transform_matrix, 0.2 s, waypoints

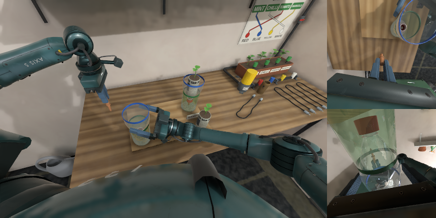R 376 193 933, -10 96 26, -99 -10 -1, 110. L 399 329 983, 0 0 -100, -93 -36 0, 12. Base. Head 14 48. Camera 105 20 1325, 65 17 -75, 25 -97 0
right matrix: -0.021 -0.995 -0.101 0.376 0.255 -0.103 0.962 0.193 -0.967 -0.005 0.256 0.933; gripper: 0.110
left matrix: 0.357 -0.934 0.000 0.399 -0.934 -0.357 -0.003 0.329 0.003 0.001 -1.000 0.983; gripper: 0.012
base: 0.000 0.000 0.000
head: 0.253 0.842

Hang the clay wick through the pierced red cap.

right matrix: -0.029 -0.995 -0.094 0.384 0.256 -0.099 0.962 0.164 -0.966 0.003 0.257 0.953
left matrix: 0.354 -0.935 0.008 0.397 -0.935 -0.354 -0.004 0.298 0.006 -0.006 -1.000 1.023; gripper: 0.009
head: 0.246 0.835
